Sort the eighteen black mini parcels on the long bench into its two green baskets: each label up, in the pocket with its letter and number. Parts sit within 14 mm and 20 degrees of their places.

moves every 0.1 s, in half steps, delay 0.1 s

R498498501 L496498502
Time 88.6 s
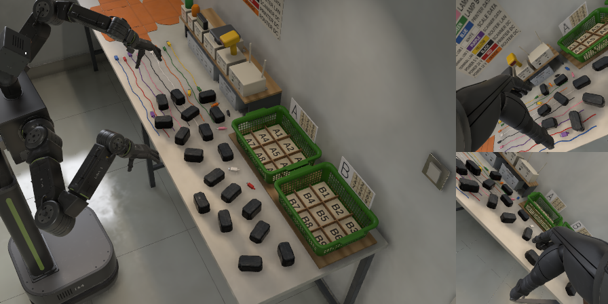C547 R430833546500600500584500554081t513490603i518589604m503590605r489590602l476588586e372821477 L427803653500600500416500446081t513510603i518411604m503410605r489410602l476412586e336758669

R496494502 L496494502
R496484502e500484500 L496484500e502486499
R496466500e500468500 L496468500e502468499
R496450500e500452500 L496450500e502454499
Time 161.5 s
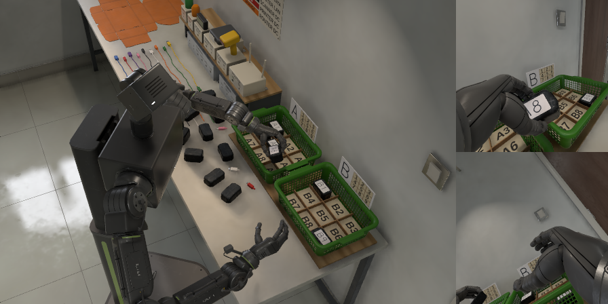C547 R539828478523501597586454479066t513500605i517578605m503578605r490580602l477580590e447829404 L548844576529581449404523483044t513490605i518434606m503434605r490434602l477435592e446822630

R496500497 L468548631530458541500e480472513
L472540613525464536500
L477532588519472528500
L484522565514480520500
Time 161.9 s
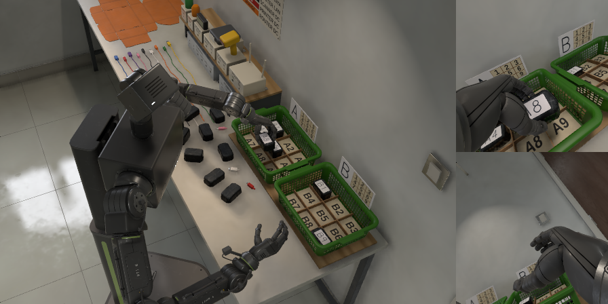C547 R539828477525500597584450479066t513500605i517578605m503578605r490580602l477580590e447830404 L542852598517594469407504463044t513490605i518434606m503434605r490434602l477435592e443817632

L489512539510488511500
L494506519505492504500
hold
hold
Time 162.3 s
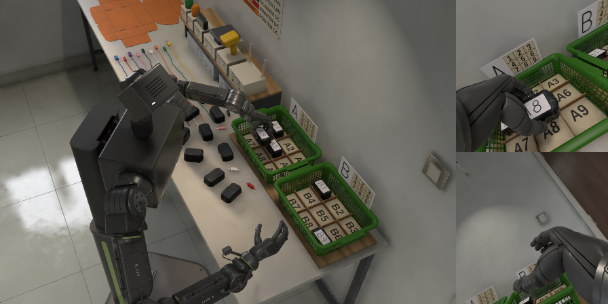C547 R539828477525500597584451479066t513500605i517578605m503578605r490580602l477580590e447830404 L540855605512596475410500456044t513490605i518434606m503434605r490434602l477435592e443817632

hold
hold
hold
R496498497
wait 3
L497514499
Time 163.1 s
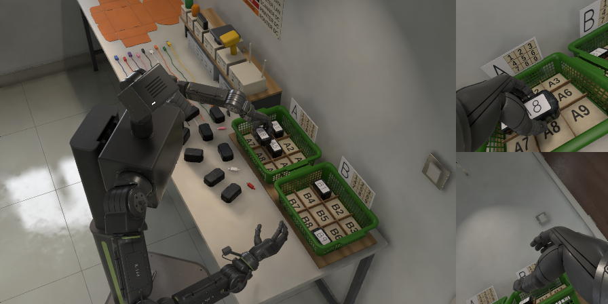C547 R539828477525500597584451479066t513500605i517578605m503578605r490580602l477580590e446830404 L541855605512596475410500456044t513490605i518434606m503434605r490434602l477435592e443817632

L497532499502502499500
L497558499501502497500
L497578499501502497500e493522486
L497592499501502497500e494528483
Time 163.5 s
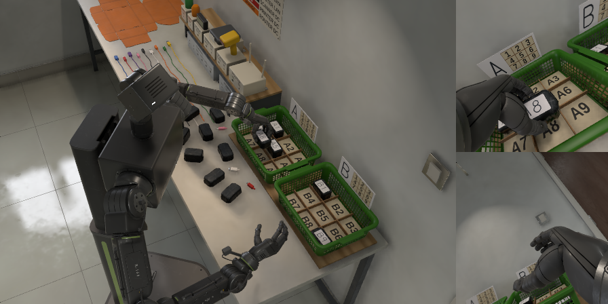C547 R539828477525500597584451479066t513500605i517578605m503578605r490580602l477580590e446830404 L541862605513596475410501457044t513490605i518434606m503434605r490434602l477435592e442820630

L497592499e496530479
L497578499501502497500e497528481
L497558499t500485498i499508499m501505499r500502500
L496536500t500495500i500503500m500502500r500501500
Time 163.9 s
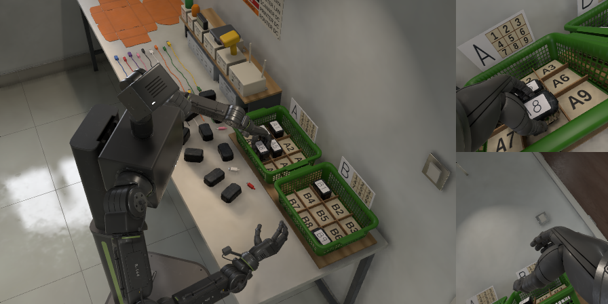C547 R539828477525500597584451479066t513500605i517578605m503578605r490580602l477580590e446830404 L541877605513596476409502458044t513490605i518434606m503434605r490434602l477435592e442825627

L497516499t500501500i500499500m500499500r500499500l500499500
Lt500501500m500498500r500498500l500498500
Lt500501500i500498500m500498500r500497500l500497500
L498482501t500502500i500497500m500497500r500496500l500497500
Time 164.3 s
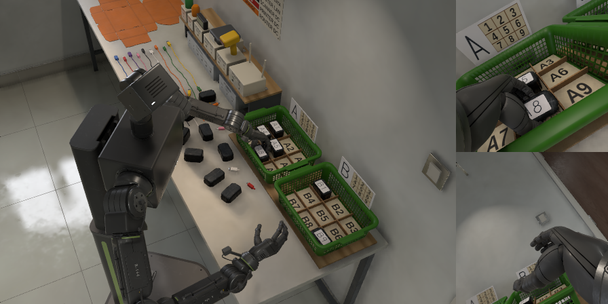C547 R539828477525500597584451479066t513500605i517578605m503578605r490580602l477580590e447830404 L540880605514596476409502458047t513493605i518433606m503433605r490434602l477434592e442826627

L498462501t500503500i500496500m500496500r500494500l500496500
L498430501r500496500
L499408494499500498500t500501500i500498500m500497500r500497500l500495500
L504400460491506491500t500499500m500499500
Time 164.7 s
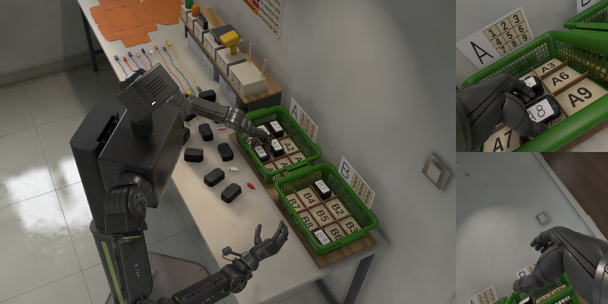C547 R539828477525500597584451479066t513500605i517578605m503578605r490580602l477580590e447830404 L540873605514596476409502458054t513495605i518429606m503429605r490429602l477430592e441822629

L511406420481514480500t500498500e505496504
L519424383471520470500e506520490
L522442363463524463500t500503500i500496500m500496500r500496500l500496499
L522456350457528459500t500506500i500493500m500493500r500493500l500494498
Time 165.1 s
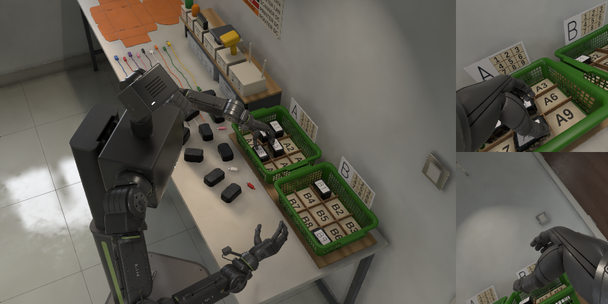C547 R539828477525500597584451479066t513500605i517578605m503578605r490580602l477580590e447830404 L543857590523590464407509464053t513494605i518428606m503428605r490428602l477426592e442824628

L519464344454530458500
L515466344450534458500
L509466347443536459500
L501466353440540461500
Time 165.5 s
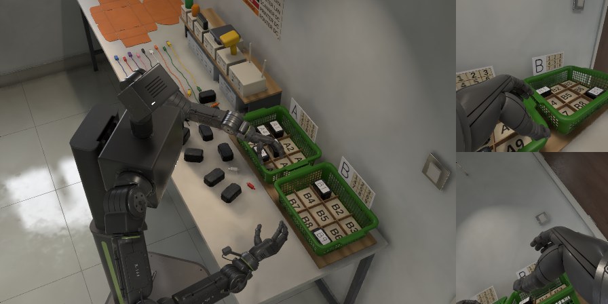C547 R539828477525500597584451479066t513500605i517578605m503578605r490580602l477580590e446830404 L548850563533570436406525477065t513500605i518422606m503422605r490421602l477422590e446835620

L493464360437544465500
L490458361440550470500
L488450362443554475500
L489440364448558482500
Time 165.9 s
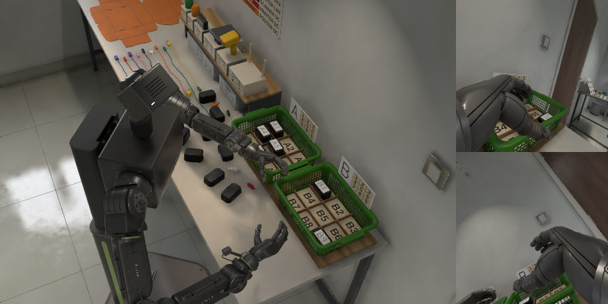C547 R539828477525500597584451479066t513500605i517578605m503578605r490580602l477580590e446830404 L547842536523535409408538492066t513500605i518422606m503422605r490421602l477422590e462835621

L488436371455560487500e672460493
L488438385463556490500e655466473
L487442399471550492500
L488454423479538495500
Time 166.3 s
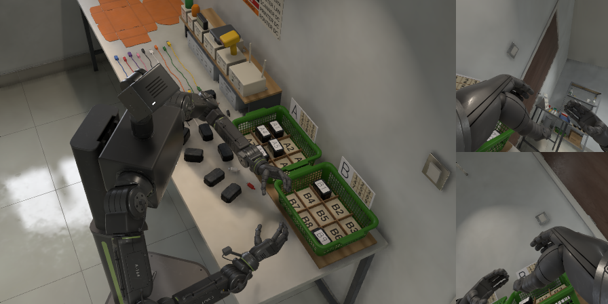C547 R539828477525500597584451479066t513500605i517578605m503578605r490580602l477580590e446830404 L545831513492508401412547511066t513500605i518422606m503422605r490421602l477422590e489830618

L491464444487528496500
L494480467492518497500
hold
hold
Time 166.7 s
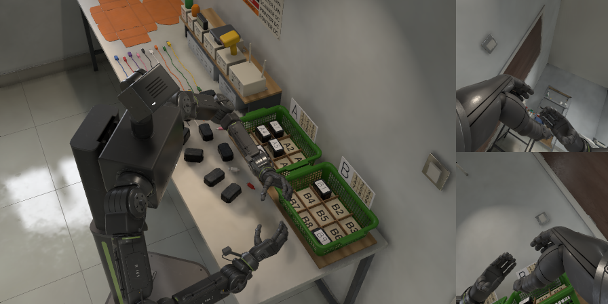C547 R539828477525500597584451479066t513500605i517578605m503578605r490580602l477580590e446830404 L543825503476500403416550521066t513500605i518422606m503422605r490421602l477422590e498828613

hold
hold
R495504516493498499500t500494500i500506500m500506500r500505500l499504498 L496500509500498500500
R490512534484496499500t500489499i500511499m500511500r500508500l499508496 L495500516500496500500
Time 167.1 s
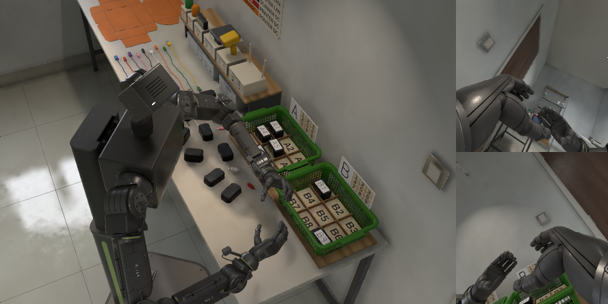C547 R539828478524501597584450479068t513499605i517580606m503580605r490580602l477581589e446830404 L543825504476500403416550521066t513500605i518422606m503422605r490421602l477422590e498828613

R484522562470492499500t500486496i500514496m500515498r500513498l499511493 L492500529498494501500
R478530585460490500500r500511497 L490500537496492502500
R471540611446486500500l501503498 L488502547496492500500
R467548629435484500500l500503498 L486504556496492500500
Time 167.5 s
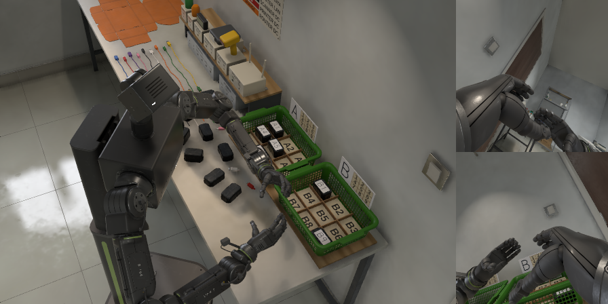C547 R536834491519522596585448495081t513485601i517593602m503594603r490594600l477589585e451830405 L542825509480498402415549517066t513500605i518422606m503422605r490421602l477422590e493827618

R462554641428480501500 L485504568496490500500
R460558646426478500500 L483504576496490500500
R456560646423474499500 L482504583
R452562644422472497500 L482504588497498499500
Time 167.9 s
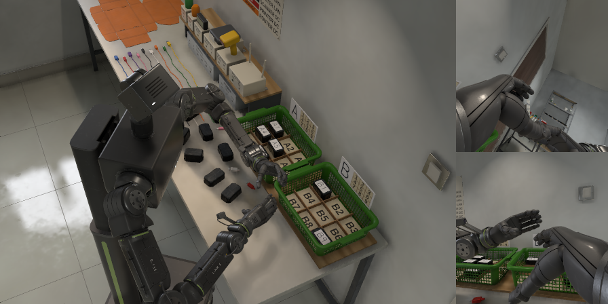C547 R529846516508560580583452528081t513485601i517594602m503595603r490595599l476592583e468828411 L539826522486496401414550511066t513500605i518422606m503422605r490421602l477422590e486822626

R447560639419472496500 L485506589500502500500
R444560632421472495500 L489506584502506499500
R439556628421474495500 L492506576502510499500
R437552619423476494500e608456667 L494506568504512498500
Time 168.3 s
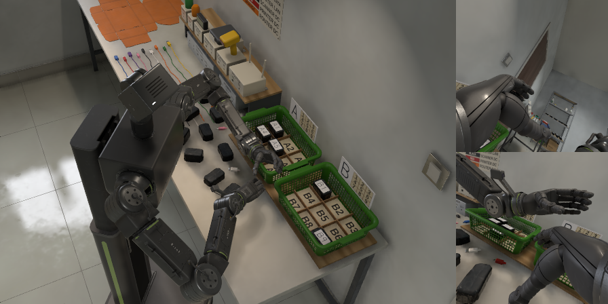C547 R519858539499590544575472559081t513485601i517594602m503595603r490595599l476592583e491822431 L537827538483497401414550513066t513500605i518422606m503422605r490421602l477422590e483809633

R442544606431478493500e584456668 L497506555504512500500
R449538589441482494500e550474654 L497504547504510500500
R459528568455486496500e517500622 L497502533503508501500
R468518548469490496500e496518589 L497500524502506499500
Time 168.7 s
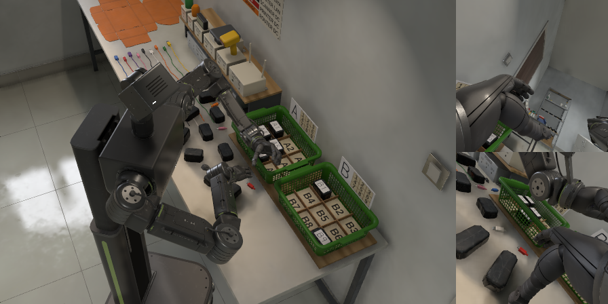C547 R511866555499600508567495574081t513485601i517594602m503595603r490595599l476592583e501818459 L537828547478499403415550519066t513500605i518422606m503422605r490421602l477422590e483802636

R480508526483494497500e492518551 L497500513
hold
hold
hold
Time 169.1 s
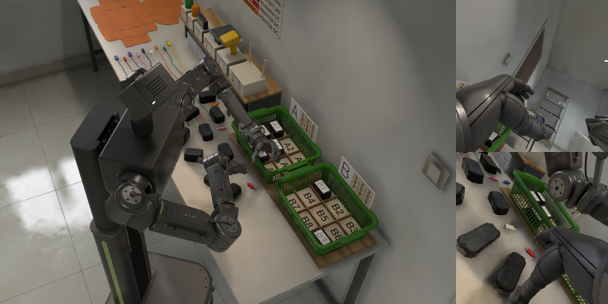C547 R508867558500600500565500576081t513485601i517594602m503595603r490595599l476592583e500820465 L537828549476500403416550521066t513500605i518422606m503422605r490421602l477422590e483801636

hold
hold
R497512499e487520502
R497526499e476540501
R497546499e459562503
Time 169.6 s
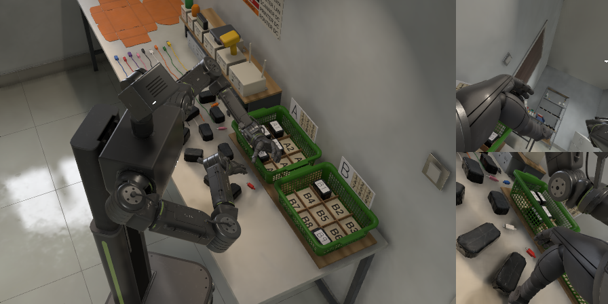C547 R508869559500600500565500576081t513485601i517594602m503595603r490595599l476592583e499823465 L537828549476500403416550521066t513500605i518422606m503422605r490421602l477422590e483801636

R497560499500502500500e446572505
R496570502e437576505
R496572500e435572509
R496562500e441562508
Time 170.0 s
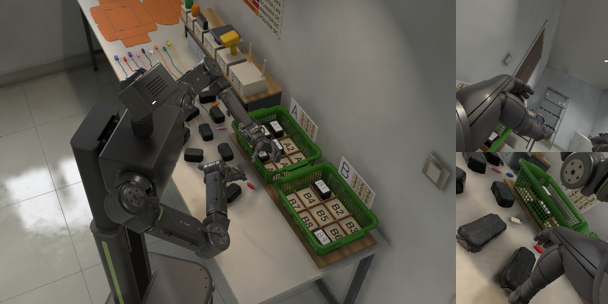C547 R508881559499600500565501576081t513485601i517594602m503595603r490595599l476592583e489836465 L537828549476500403416550521066t513500605i518422606m503422605r490421602l477422590e483801636

R496546497t500502502i500497502m500496502r500498501l500495504e450548508
R497528499t500508504i500492504m500491502r500492503l500491506e462534506
R499514498t500512504i500487504m500487502r500489503l500489506e473522505
R499506498t500514502m500488500r500490502
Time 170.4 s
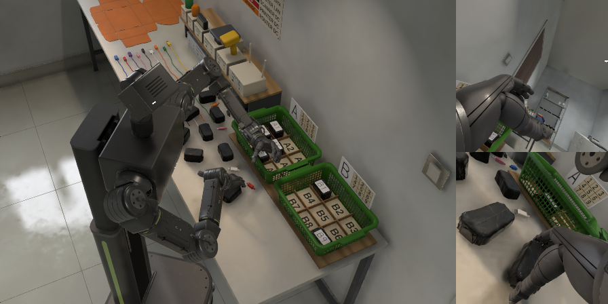C547 R508887559500600500565500576081t513489603i517589604m503586605r490588602l476584588e481842466 L537828549476500403416550521066t513500605i518422606m503422605r490421602l477422590e483801636

Rt500499500i500501500m500488500r500489500
Rt500506502i500500501m500498501r500497500l500501500
Rt500514504i500496502m500497501r500499500
Rt500526505i500491502
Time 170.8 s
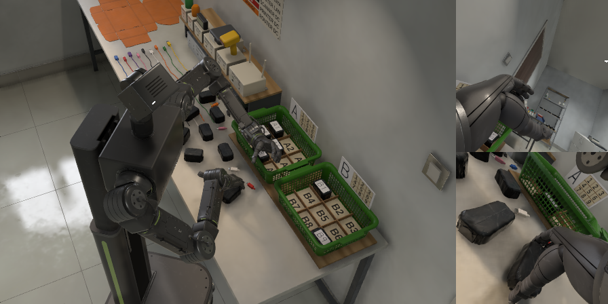C547 R508888559500600500565500576081t513487602i517588605m503584605r490583602l476582589e481843466 L537828549476500403416550521066t513500605i518422606m503422605r490421602l477422590e483802636

R497498499m500496500 L498498496
R497486499t499522504 L499498494
R497468499i499489503 L502498486
R499440498502500499500 L502498477
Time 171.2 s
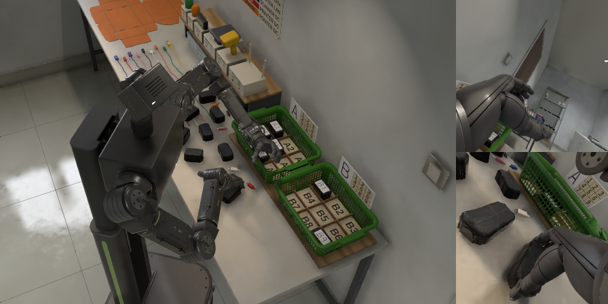C547 R508886559500600500565500576081t513490603i518589604m503584605r489584602l476582589e481843466 L537828548476500403416550521066t513500605i518422606m503422605r490421602l477422590e483802635

R500414491506502499500 L502498468
R502390472518504500500e527476457 L503498458
R505374453531506500500t500521503i499490502m501491500r501496501l500497501e523476426 L504498451
R508366436541506501500 L508498442
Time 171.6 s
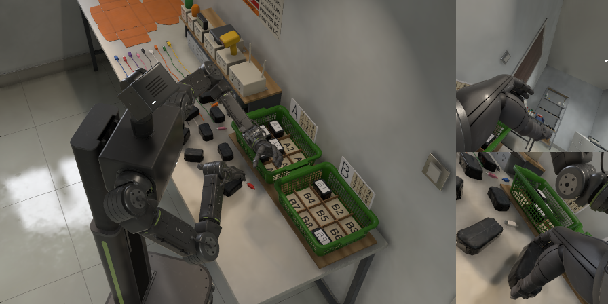C547 R509868555500600509567493574081t512492604i518586605m503584605r489584602l476581589e485840460 L538828542476500403416550521066t513500605i518422606m503422605r490421602l477422590e484807633

R507362427548508502500 L509498435
R507362422553510502500 L510500427
R506364416555510501500i499491502m500493500r500498500 L509500421
R508378402558514504500 L510500419
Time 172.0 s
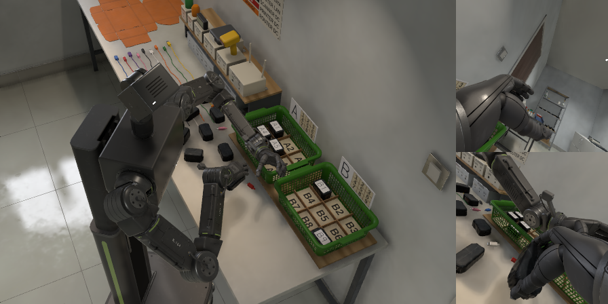C547 R510844543500592539571472565081t513491604i518586605m503583605r490583602l476579590e482838442 L541829529476500403416550521066t513500605i518422606m503422605r490421602l477422590e488817628

R508400384562516507500 L512498418
R508450366563520508500e376496359 L512498422
R507500355561524509500e347486358 L509498426
R509544354556524512500e341470373 L508500436
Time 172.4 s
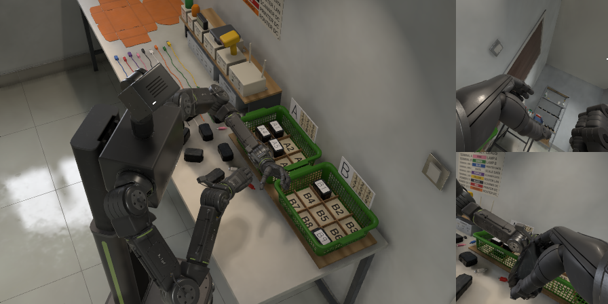C547 R513832522503572569579456543081t512491604i517586605m503583605r489584602l476579590e463838419 L543828515475500403416550521066t513500605i518422606m503422605r490421602l477422590e492825620

R514564360551524512500e367446393 L508500444
R534550364555524510500e422418405 L508500453
R557522365562524507500e478396417 L508500462
R574482372566524502500e515406441 L505500470
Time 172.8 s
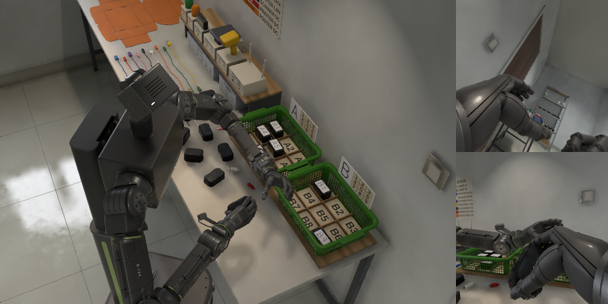C547 R518839499510546588586451516081t512491604i517586605m503583605r489584602l476579590e447825401 L545829506476500403416550521066t513500605i518422606m503422605r490421602l477422590e496830613

R581454387566522498500 L503498479
R573442411558518495500 L498498487
R563442434547514496500
R548452458534510496500
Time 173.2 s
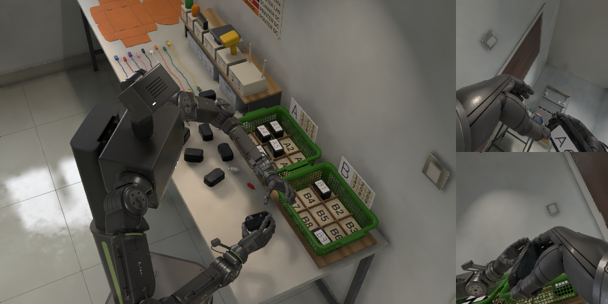C547 R532830482521512597585449488081t512491604i517586605m503583605r489584602l476579590e450817396 L545828503476500403416550521066t513500605i518422606m503422605r490421602l477422590e497832611

R534462474526508498500
R518476486i499492502m502493500r501497501
hold
R500496500502500499500
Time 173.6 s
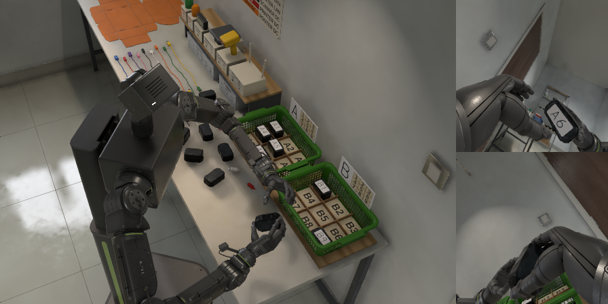C547 R537824478524501597584450479081t512491604i517586605m503583605r489584602l476579590e452817397 L545828503476500403416550521066t513500605i518422606m503422605r490421602l477422590e497832611

hold
hold
R500500504502502504500 L498500501499500494500
R502500508504502507500 L497498499497500486500
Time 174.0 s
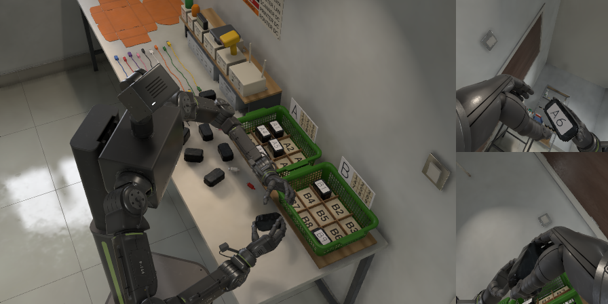C547 R537824478524500597584451479081t512491604i517586605m503583605r490584603l476579590e452817397 L545828503476500403416551521066t513500605i518422606m503422605r490421602l477422590e497832611

R505500513507502514500 L496498497494500474500
R506500517511502517500 L495498496490500463500
R509502522514504522500 L495496494486500451500
R511502526515504526500 L494496492484500443500
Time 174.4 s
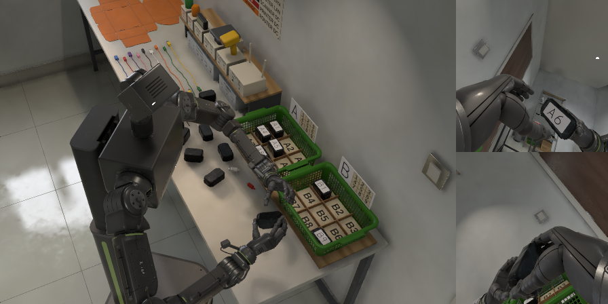C547 R538825481526497597588460475081t512491604i518586605m504583605r490584603l476579590e452820399 L545828502476500403428568518066t513500605i518422606m503422605r490421602l477422590e498834607

R510500529515504529500 L494494492483500437500
R509500527515504529500 L494496492483500432500
R507500523512504523500 L494496492482500430500
R505502518512502519500 L493496490482500430500
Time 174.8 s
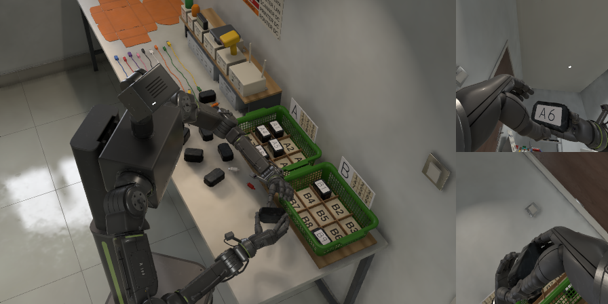C547 R541825485529493595593478470081t512491604i518586605m504583605r490584603l476579590e451827403 L544828501476500403461592509066t513500605i518422606m503422605r490421602l477422590e501837600

R505500513507502514500 L493494490483500432500
R501500511505502511500 L494494488485500436500
R501498506t501521504i498492502r501498500 L493496481487502444500
R498500505502500504500 L490496476489502456500
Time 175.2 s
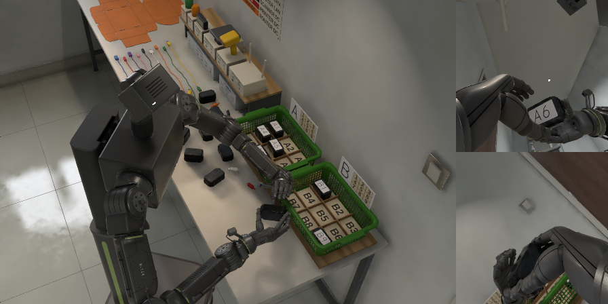C547 R542825487531492595594486469081t512491604i517586605m504583605r490584602l476579590e451830405 L543827499476500403500600500066t513500605i518422606m503422605r490421602l477422590e506838592

R499498503 L488498468494500474500
L487498466t500498500i500501500m500503500r500502500l499503501
L491498473t500493500i500507500m500508500r500508500l499509501
L493498486t500489500i500510500m500512500r500511500l500512501
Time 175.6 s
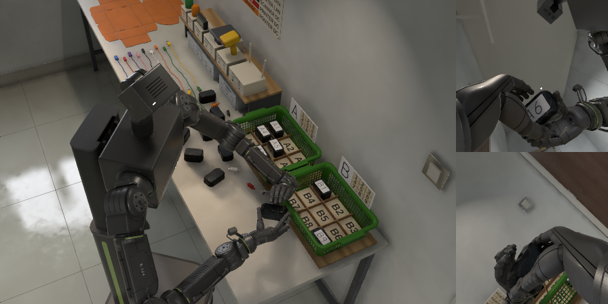C547 R542825487530492595594487469081t513491604i517586605m503584605r490584602l476579590e451830405 L542827493476500403511599497061t513498605i518424606m503424605r490423602l477426592e507838586

Lt500489500i500510500m500512500r500511500l500511500
Rt500516503i499494501m500494500 Lt500502500i500510500m500512500r500512500l500508499
R498500505t499505501i500498500m500498500r500499500 L499498503t500501500i500508500m500501500r500507500l500501500
Rt499499500i500501500m500501500r500501500 Lt500492499i500500499m500500499r500501500
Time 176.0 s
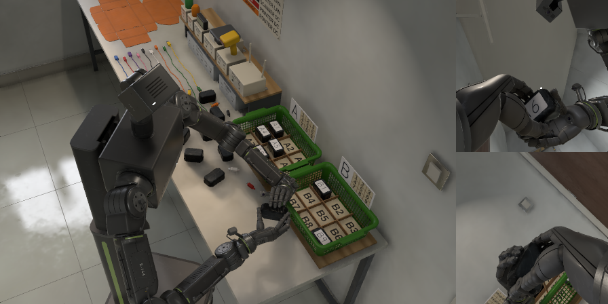C547 R542825488531492595594488469081t513491604i517587605m503584605r490584602l476579590e451830405 L542827492476500403511599497048t513496605i518435606m503436606r490436603l477437592e508838586

R498498505t500499500m501502500r500502500 L499500503t500482499i500500499m500500499r500501500
Rt500498499i500502499m501502500r500503500 Lt501477497i499503499m500504499
Rt500498499i500503499m500503500r500503500l501501500 Lt500481498r500502499
Rt499495497i500508496m500507498r500507498l501504498 L497498504t500480497i500510499m500508498r500503499l500503500
